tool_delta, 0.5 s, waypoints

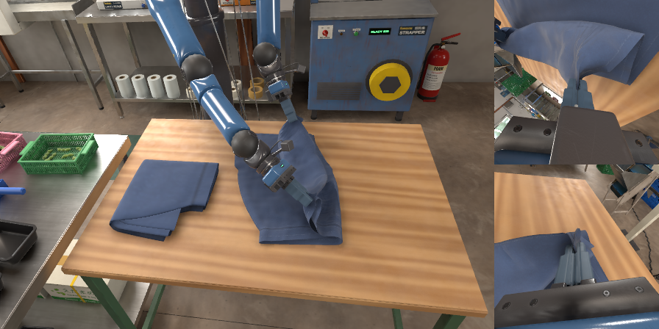R 102 699 626, 70 48 -53, -37 -39 -84, 4. L 95 659 946, 35 75 -56, 25 50 83, 4. Base. Camera 786, -5 67 74, 100 8 0

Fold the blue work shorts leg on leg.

R465499490507501501497 L558512511490492505497 B500500500
